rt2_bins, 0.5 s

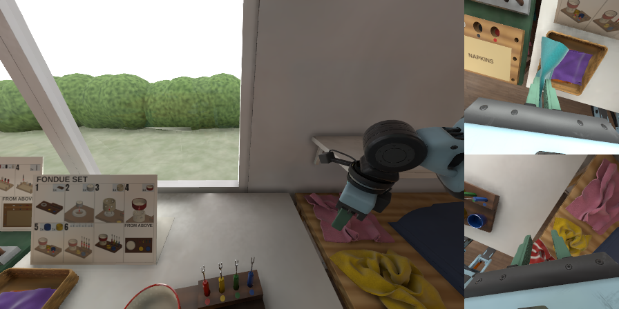R 451 -266 258, 10 0 -99, 71 -70 8, 39. L 334 656 222, -2 13 -99, 1 -99 -13, 10. Base. Head 0 29. Camera 193 0 576, 88 0 -48, 0 -100 0

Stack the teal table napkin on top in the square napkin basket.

0 128 128 128 128 128 128 165 129 163 107 137 128 128 243 128 128 128 128 128
